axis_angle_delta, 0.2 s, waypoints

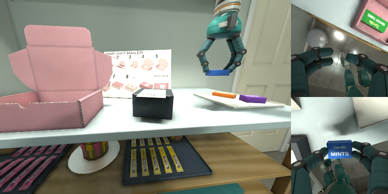R 361 -415 951, 0 -1 -100, -62 -79 1, 49, tips 0 -33 145, 12 34 146, -12 33 146. L 454 277 989, 14 -10 -98, 0 -99 10, 24, tips 0 21 130, 12 -20 131, -12 -20 131. Base. Head -28 14. Camera 175 -44 935, 86 -46 -24, -47 -88 0

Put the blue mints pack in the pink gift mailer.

right position: 1.4 5.4 -0.2; rotation: 0.04 -0.02 -1.00 10.0; gripper: 3.4; thumb: 0.0 1.8 -0.5; index: 0.0 -1.5 -0.3; middle: 0.0 -1.4 -0.3
left position: 0.0 0.0 0.0; thumb: 0.0 -0.1 -0.1; index: 0.0 0.0 0.0; middle: 0.0 0.0 0.0
base: 0.0 0.0 0.0
